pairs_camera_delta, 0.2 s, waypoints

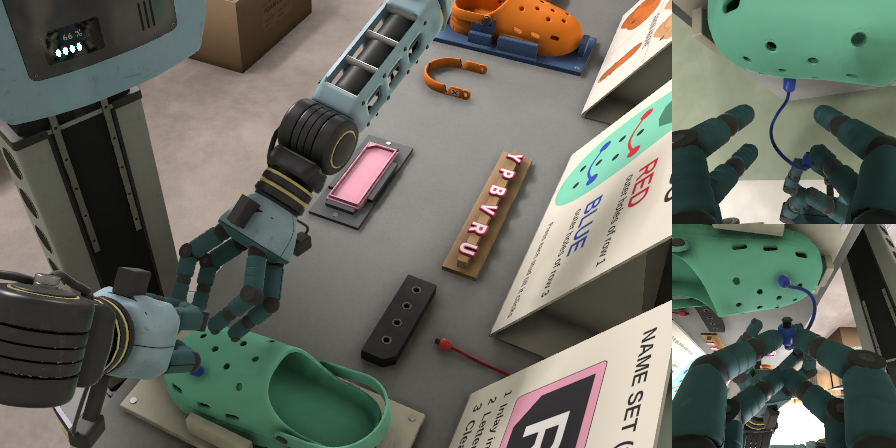R -156 98 656, 18 10 98, -95 -24 20, 6, tips 19 -8 129, 19 14 131, -19 4 130, -19 -5 130. L -134 92 733, -52 85 -8, 74 40 -54, 45, tips 19 31 131, 19 -31 131, -19 -30 131, -19 30 131. Base. Camera 718, 0 -72 -69

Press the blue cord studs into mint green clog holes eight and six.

R: position x=+19 y=-15 z=+34 rotation rx=+6.3 ry=-4.7 rz=-5.9 grip=-6 thumb thumb_x=+0 thumb_y=+19 thumb_z=-10 index index_x=+0 index_y=-37 index_z=-24 middle middle_x=+0 middle_y=-31 middle_z=-24 ring ring_x=+0 ring_y=+30 ring_z=-22 | L: position x=+26 y=-57 z=+13 rotation rx=+11.4 ry=-0.7 rz=-8.3 grip=-1 thumb thumb_x=+0 thumb_y=+0 thumb_z=+0 index index_x=+0 index_y=+0 index_z=+0 middle middle_x=+0 middle_y=+0 middle_z=+0 ring ring_x=+0 ring_y=+1 ring_z=+0 | base forward=+0 left=+0 turn_left=+0.0
